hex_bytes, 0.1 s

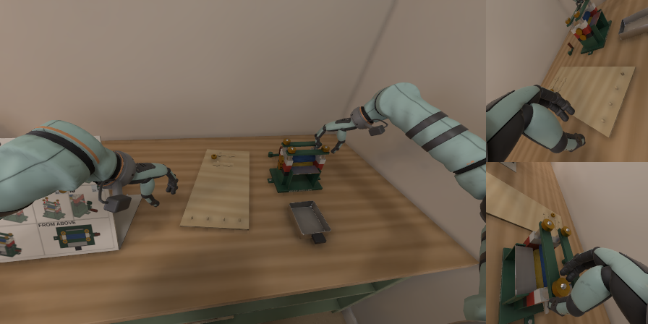R 295 299 462, 0 100 0, -77 0 64, 35, tips 12 15 105, 20 63 105, 5 63 105. L -175 313 251, 0 100 0, -44 0 -90, 30, tips 12 -18 105, 20 -61 105, 5 -61 105. Base. Camera 476, 3 63 78, 100 -4 0

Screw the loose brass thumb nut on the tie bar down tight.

7FF8078087F98065CC918800800800800800800800800800800800800800800800A12800800800800800800800800800800800800
